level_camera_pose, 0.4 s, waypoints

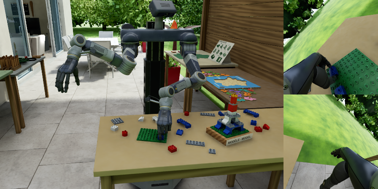R -349 335 1062, 0 100 0, -29 0 -96, 96, tips 15 -12 123, 21 106 124, 4 106 125, -13 107 122, -28 104 102. L 104 606 1055, 0 100 -1, 18 1 98, 14, tips 15 -27 124, 15 -67 125, 7 -45 62, -10 -43 56, -22 -42 51. Base. Camera 632, 0 33 94, 100 0 0
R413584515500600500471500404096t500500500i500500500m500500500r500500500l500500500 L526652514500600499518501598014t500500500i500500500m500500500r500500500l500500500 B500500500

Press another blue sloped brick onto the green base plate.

L526651514500600500518500598018t500503500i500496500m500501501l500502500
